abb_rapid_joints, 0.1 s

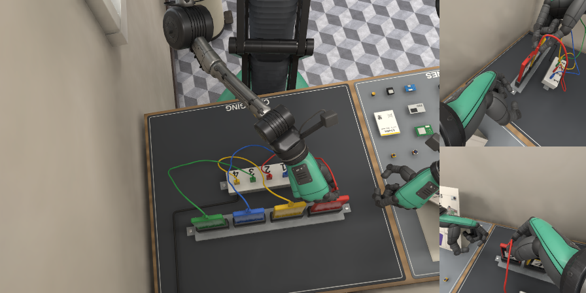R joints 42 -1 -45 68 32 -49 42, 559 159 210, -8 57 -82, 98 18 3, 0, tips 15 38 124, 16 55 125, 7 45 63, -10 43 56, -22 42 51. L joints 42 42 -40 55 97 -69 -20, 516 277 135, -39 -47 -79, -89 41 19, 13, tips 18 -27 107, 17 -67 108, 6 -44 74, -10 -40 66, -22 -39 59. Torso joints 391. Base. Camera 771 2 1021, -34 -13 -93, -10 99 -10
T_ROB_R: MoveAbsJ [42.4,-1.1,-45.3,68.2,32.2,-49.1,42.4], vmax, fine, tool0;
T_ROB_R: g_MoveTo 0.0;
T_ROB_R: Set_thumb [15.0,37.7,124.1];
T_ROB_R: Set_index [16.2,55.4,125.2];
T_ROB_R: Set_middle [6.6,45.3,62.5];
T_ROB_R: Set_ring [-10.4,43.3,55.6];
T_ROB_R: Set_little [-22.0,42.1,50.7];
T_ROB_L: MoveAbsJ [41.7,41.9,-39.8,55.3,96.6,-69.0,-20.3], vmax, fine, tool0;
T_ROB_L: g_MoveTo 13.0;
T_ROB_L: Set_thumb [17.7,-27.3,106.7];
T_ROB_L: Set_index [17.4,-66.8,107.7];
T_ROB_L: Set_middle [6.3,-43.7,73.7];
T_ROB_L: Set_ring [-10.1,-40.0,65.9];
T_ROB_L: Set_little [-21.5,-38.5,59.3];
Set_torso [391.1];
Set_base [0.0,0.0,0.0];

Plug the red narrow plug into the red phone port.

T_ROB_R: MoveAbsJ [45.9,-2.4,-47.7,63.3,31.6,-49.4,45.9], vmax, fine, tool0;
T_ROB_R: Set_thumb [16.8,46.9,121.1];
T_ROB_R: Set_index [17.7,46.5,122.0];
T_ROB_R: Set_middle [6.6,44.5,63.0];
T_ROB_R: Set_ring [-10.2,42.8,55.7];
T_ROB_R: Set_little [-21.6,42.0,50.7];
T_ROB_L: MoveAbsJ [41.7,42.0,-39.8,55.5,96.6,-69.0,-20.1], vmax, fine, tool0;
T_ROB_L: g_MoveTo 12.7;
T_ROB_L: Set_thumb [17.7,-26.7,107.1];
T_ROB_L: Set_index [18.0,-66.1,107.6];
T_ROB_L: Set_middle [6.3,-43.8,73.9];
T_ROB_L: Set_ring [-10.1,-40.0,66.2];
T_ROB_L: Set_little [-21.2,-38.4,59.2];
